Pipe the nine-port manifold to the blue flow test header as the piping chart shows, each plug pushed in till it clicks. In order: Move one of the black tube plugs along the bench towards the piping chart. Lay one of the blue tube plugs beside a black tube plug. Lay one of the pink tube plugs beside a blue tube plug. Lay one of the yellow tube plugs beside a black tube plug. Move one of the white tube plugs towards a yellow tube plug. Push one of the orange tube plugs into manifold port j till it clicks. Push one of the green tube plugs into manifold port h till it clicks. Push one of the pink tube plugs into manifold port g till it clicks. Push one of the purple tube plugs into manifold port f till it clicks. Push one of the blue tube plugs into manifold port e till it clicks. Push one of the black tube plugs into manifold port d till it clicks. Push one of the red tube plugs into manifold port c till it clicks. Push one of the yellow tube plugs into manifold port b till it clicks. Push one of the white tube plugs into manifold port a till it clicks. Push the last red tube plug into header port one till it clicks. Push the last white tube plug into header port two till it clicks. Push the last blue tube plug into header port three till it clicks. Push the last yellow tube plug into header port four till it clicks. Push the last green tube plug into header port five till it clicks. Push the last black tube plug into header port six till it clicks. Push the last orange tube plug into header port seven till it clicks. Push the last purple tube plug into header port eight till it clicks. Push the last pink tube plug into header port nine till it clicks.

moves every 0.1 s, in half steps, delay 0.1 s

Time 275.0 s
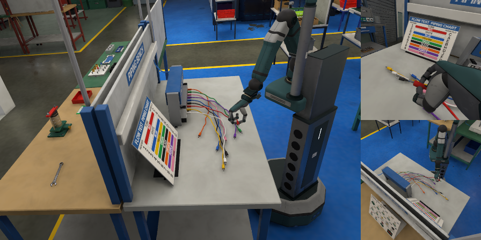C534 R557706547501586449400504504002t517534606i520557608m506545563e628589603

R454438531491528483500t501510495i501490494
R450460535491530483500t502512494i502488493
R451476539491530483500t501509496i501491495m500501499
R451486541491532485500
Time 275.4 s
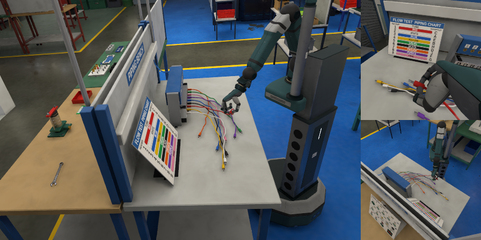C534 R548696553500582443404517524002t517534606i518557608m506545563e631587608

R453492543491532485500
R453498543491532485500
R455502545491532485500
R455502547491532485500
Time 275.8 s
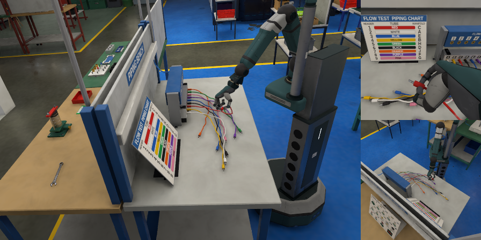C534 R538695561496578438415530543002t517534606i518557608m506546562e627588610

R457502549491532487500
R459502551491532487500
R459502551491532487500t502511495i502489494
R459502551491532487500t502509496i502491495
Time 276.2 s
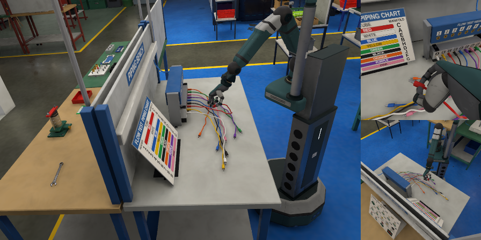C534 R529695571488574434430541559002t517534606i518557608m506546562e623590612

R460502554491534487500t502510495i502490494
R462502556491534487500t502512494i502488493
R462502556491534487500t502514493i503487492
R464502556491532489500t502516492i503485491
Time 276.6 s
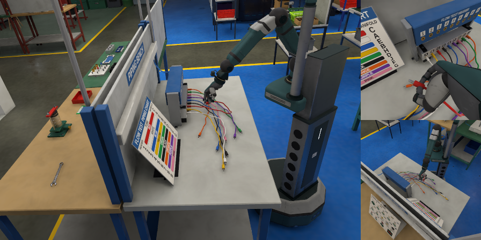C534 R520695581479571433451551570002t518535606i518557608m506546562e618593614

R464500558491532489500t503518490i504483489
R466502558491532489500t503519489i504482488
R468502558491534489500t503517490i504483489
R470502560491534489500t503519489i504482487
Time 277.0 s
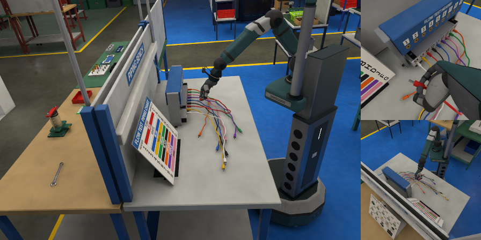C534 R513696593468569435473560576001t518535605i518557608m506546562e613595617

R470500560493532489500
R464504554493528491500
R459510543494524494500
R460512527496516496500
